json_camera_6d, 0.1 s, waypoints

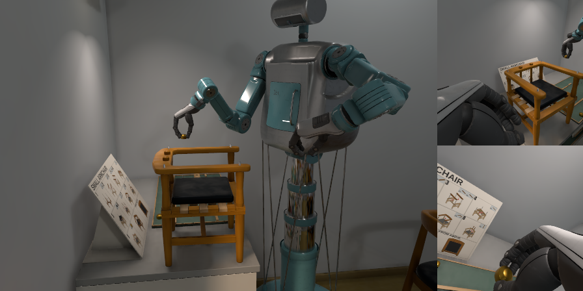R -145 -43 1496, 1 97 23, -94 -7 33, 18, tips 15 29 124, 24 62 125, 6 62 125. L 223 12 907, 3 64 77, 99 8 -10, 8, tips 15 -35 124, 24 -58 125, 6 -59 125. Base. Camera 1387, -1 -98 -22
{"right": {"position": [-0.145, -0.043, 1.496], "rotation": [-0.340, 0.218, -0.915, -0.940, -0.069, 0.334], "gripper": 0.018, "thumb": [0.015, 0.029, 0.124], "index": [0.024, 0.062, 0.125], "middle": [0.006, 0.062, 0.125]}, "left": {"position": [0.223, 0.012, 0.907], "rotation": [0.123, -0.762, 0.636, 0.992, 0.077, -0.100], "gripper": 0.008, "thumb": [0.015, -0.035, 0.124], "index": [0.024, -0.058, 0.125], "middle": [0.006, -0.059, 0.125]}, "base": [0.000, 0.000, 0.000]}

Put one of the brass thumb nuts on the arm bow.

{"right": {"position": [-0.161, -0.062, 1.419], "rotation": [-0.166, 0.225, -0.960, -0.986, -0.030, 0.163], "gripper": 0.003, "thumb": [0.016, 0.043, 0.120], "index": [0.023, 0.056, 0.123], "middle": [0.006, 0.055, 0.122]}, "left": {"position": [0.222, 0.012, 0.907], "rotation": [0.116, -0.761, 0.638, 0.993, 0.072, -0.094], "gripper": 0.008, "thumb": [0.015, -0.035, 0.124], "index": [0.024, -0.058, 0.125], "middle": [0.006, -0.059, 0.125]}, "base": [0.000, 0.000, 0.000]}
